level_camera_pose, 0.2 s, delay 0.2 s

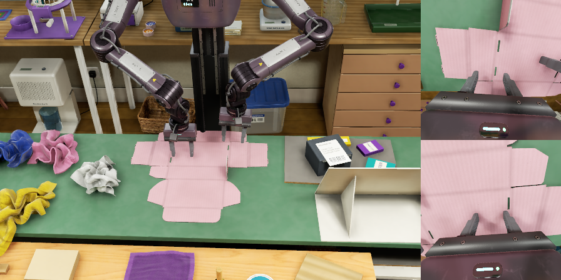R -159 1189 1327, 0 100 0, -100 0 7, 56. L 26 1149 1351, -10 100 0, -99 -10 7, 56. Base. Camera 1203, -3 65 76, 100 5 0
R460797582500600500400500507056 L506787588490600500401490507056 B500500500

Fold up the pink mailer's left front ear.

R460800582500600500400500507056 L514796601492600500401492507056
